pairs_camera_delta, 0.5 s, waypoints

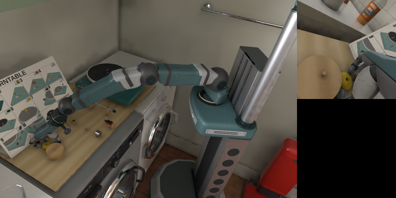R -457 212 998, -9 79 60, -96 9 -26, 30, tips 16 16 107, 16 78 108, 6 43 74. Base. Camera 1678, 9 -79 -60

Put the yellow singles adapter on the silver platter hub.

position x=-1 y=+6 z=+4 rotation rx=-0.2 ry=+0.1 rz=+0.3 grip=-12 thumb thumb_x=+0 thumb_y=+7 thumb_z=-1 index index_x=+1 index_y=-7 index_z=-1 middle middle_x=+0 middle_y=+0 middle_z=+0 | base forward=+0 left=+0 turn_left=+0.0
